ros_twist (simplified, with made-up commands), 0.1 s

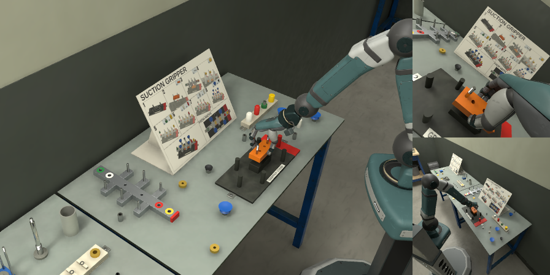R 475 -165 906, 5 10 -99, 84 -54 -1, 38, tips 15 19 124, 21 73 125, 4 73 125. Base. Camera 677 1057 1906, -1 -78 -62, -100 -3 5

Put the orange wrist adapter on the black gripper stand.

twist: {linear: {x: -0.005, y: -0.002, z: -0.025}, angular: {x: 0.00, y: 0.00, z: 0.00}}
gripper: {position: 0.024}
thumb: {thumb_x: 0.000, thumb_y: 0.000, thumb_z: 0.000}
index: {index_x: 0.000, index_y: 0.000, index_z: 0.000}
middle: {middle_x: 0.000, middle_y: 0.000, middle_z: 0.000}
cmd_vel: {linear: {x: 0.000, y: 0.000}, angular: {z: 0.00}}
